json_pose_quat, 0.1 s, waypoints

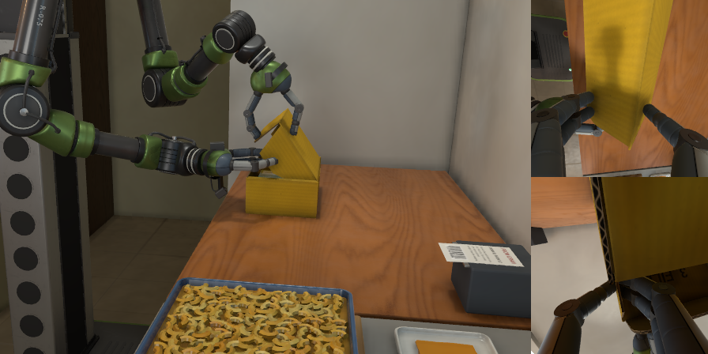R 475 -122 126, 98 19 6, -19 98 2, 0, tips 0 -11 144, 12 4 144, -12 5 146. L 480 -84 187, 13 0 -99, 99 -3 13, 67, tips 0 41 145, 12 -43 146, -12 -42 147. Base. Camera 581 -1332 419, -9 96 -26, 99 10 3
{"right": {"position": [0.475, -0.122, 0.126], "rotation": [0.723, -0.061, 0.684, 0.077], "gripper": 0.000, "thumb": [0.000, -0.011, 0.144], "index": [0.012, 0.004, 0.144], "middle": [-0.012, 0.005, 0.146]}, "left": {"position": [0.480, -0.084, 0.187], "rotation": [0.045, 0.716, 0.696, 0.044], "gripper": 0.067, "thumb": [0.000, 0.041, 0.145], "index": [0.012, -0.043, 0.146], "middle": [-0.012, -0.042, 0.147]}, "base": [0.000, 0.000, 0.000]}

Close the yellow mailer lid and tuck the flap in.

{"right": {"rotation": [0.723, -0.062, 0.683, 0.077], "thumb": [0.000, -0.001, 0.140], "index": [0.012, -0.005, 0.140], "middle": [-0.012, -0.003, 0.143]}, "left": {"position": [0.482, -0.083, 0.183], "rotation": [0.046, 0.714, 0.697, 0.043], "gripper": 0.064, "thumb": [0.000, 0.042, 0.145], "index": [0.012, -0.040, 0.146], "middle": [-0.012, -0.039, 0.147]}}
